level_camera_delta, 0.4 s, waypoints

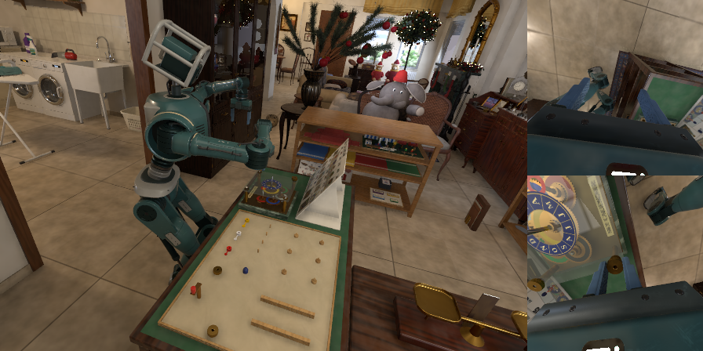R 35 595 1192, 0 100 1, -92 -1 39, 26. L -92 474 1522, 0 100 0, 95 0 -31, 86. Base. Camera 714, 4 47 88, 100 -9 0

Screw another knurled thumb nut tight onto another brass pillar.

R500509501500500500474 L500500500
